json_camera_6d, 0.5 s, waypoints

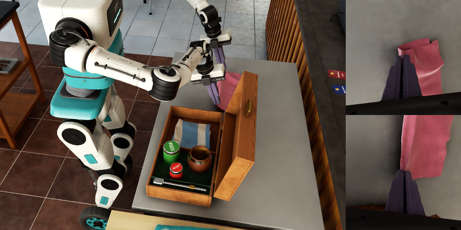R 179 -59 1402, 33 69 65, 93 -10 -36, 2. L 229 -221 1571, 31 76 57, 93 -10 -36, 2. Base. Camera 973, 0 -72 -69
{"right": {"position": [0.179, -0.059, 1.402], "rotation": [0.181, -0.720, 0.670, 0.926, -0.104, -0.362], "gripper": 0.002}, "left": {"position": [0.229, -0.221, 1.571], "rotation": [0.222, -0.641, 0.734, 0.926, -0.097, -0.365], "gripper": 0.002}, "base": [0.000, 0.000, 0.000]}

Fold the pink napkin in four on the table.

{"right": {"position": [0.151, -0.047, 1.420], "rotation": [0.190, -0.713, 0.675, 0.903, -0.143, -0.405], "gripper": 0.025}, "left": {"position": [0.200, -0.211, 1.591], "rotation": [0.221, -0.639, 0.737, 0.905, -0.147, -0.399], "gripper": 0.025}, "base": [0.000, 0.000, 0.000]}
